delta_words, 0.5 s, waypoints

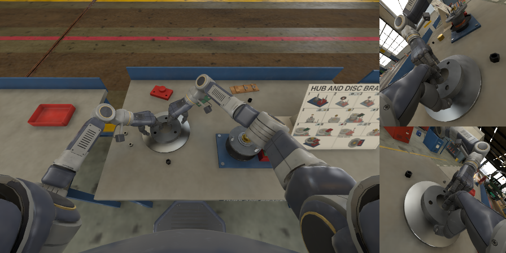R -65 614 412, -16 98 -7, -91 -18 -37, 34, tips 15 13 124, 15 81 126, 6 43 74, -10 40 66, -22 39 60. L -169 616 370, 17 98 6, -91 18 -36, 34, tips 15 -13 124, 15 -81 125, 6 -43 74, -10 -40 66, -22 -39 60. Base. Head 0 57. Camera 654, 0 84 54, 100 0 0

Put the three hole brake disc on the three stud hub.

R down 9 near 1 tipaway 0 close 3t500503500i500498500m500500499r500500500l500500500 L down 8 tipaway 0 close 3t500497500i500503500m500500499r500500499l500500500 B500499500
